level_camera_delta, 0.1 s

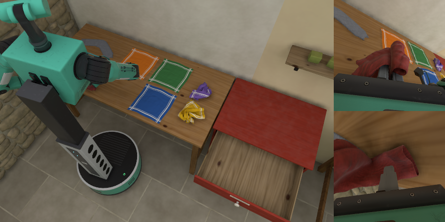R -669 1542 1210, -47 82 33, 67 57 -48, 0. L -693 1398 1286, 73 29 62, 68 -43 -59, 5. Base. Camera 2385, -3 85 52, 100 4 0

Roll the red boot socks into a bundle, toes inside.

R495509503500500500501 L501500500500500500495 B500500500
